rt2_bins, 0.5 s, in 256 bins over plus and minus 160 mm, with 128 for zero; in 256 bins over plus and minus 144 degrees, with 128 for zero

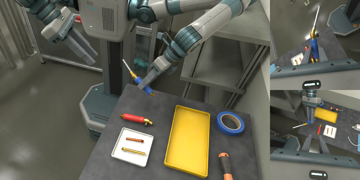R 559 166 280, -16 58 -80, 98 22 -3, 30. L 467 340 126, 13 -49 -86, -91 29 -30, 26. Camera 1050 453 680, -69 -17 -70, -30 95 5

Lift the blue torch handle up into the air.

0 125 145 120 127 145 110 196 135 137 136 122 145 151 222
